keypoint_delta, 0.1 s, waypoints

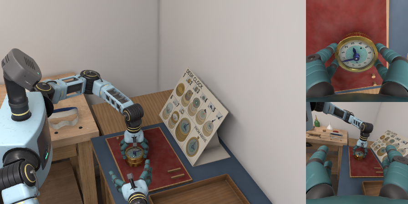R -77 1014 1075, -19 7 98, 96 -22 20, 112, tips 19 -66 131, 19 66 131, -19 66 131, -19 -66 131. L -83 1222 1416, -1 100 0, -100 -1 -9, 72, tips 19 43 131, 19 -45 131, -19 -45 131, -19 43 132. Base. Camera 1277, 0 56 83, 100 0 0

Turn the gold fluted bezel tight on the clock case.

R500500500 L500500499504499506496499493t500501500i500498500m500500500r500502500 B500500500
